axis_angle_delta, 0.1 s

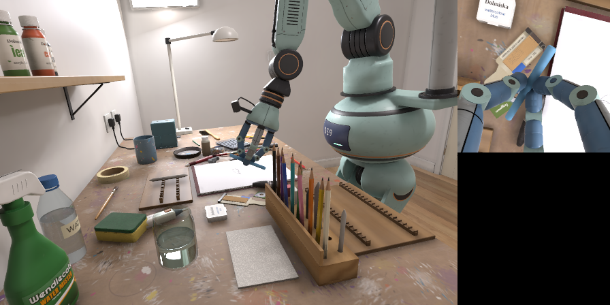R 437 160 103, 45 5 -89, -24 -95 -18, 5, tips 0 -16 149, 7 3 146, -7 4 146. Base. Camera 592 783 328, -16 -94 -30, -98 19 -7

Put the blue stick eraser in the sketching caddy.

position: -4.5 2.5 0.8; rotation: -0.47 -0.85 0.23 8.9; gripper: 0.0; thumb: 0.0 0.9 -0.4; index: -0.6 -0.8 -0.5; middle: 0.7 -0.7 -0.5
base: 0.0 0.0 0.0
